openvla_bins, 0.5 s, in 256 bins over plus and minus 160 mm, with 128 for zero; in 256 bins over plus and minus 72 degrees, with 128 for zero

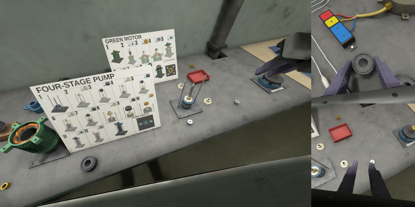R 387 -111 396, 15 7 99, 97 21 -16, 29. L -933 275 407, -58 39 72, 23 -77 60, 57. Base. Camera 528, 0 -61 -79

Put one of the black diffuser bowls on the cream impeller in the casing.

128 128 128 128 128 128 57 141 80 72 128 129 129 93 128 128 128
